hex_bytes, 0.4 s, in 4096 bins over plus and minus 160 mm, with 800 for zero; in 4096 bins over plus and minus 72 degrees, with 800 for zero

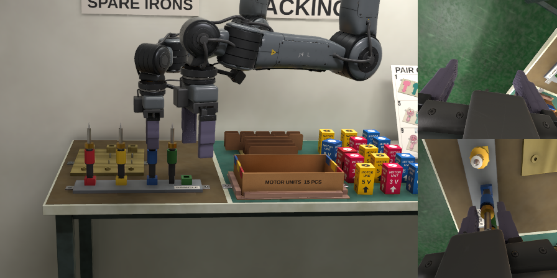R -129 407 1417, 0 100 1, -16 -1 99, 33. L -14 322 1113, 0 100 0, -33 0 94, 94. Base. Camera 528, 1 27 96, 100 -3 0

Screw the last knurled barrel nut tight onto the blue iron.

8027F98087FF8102EDA73800800800800800800000800800800
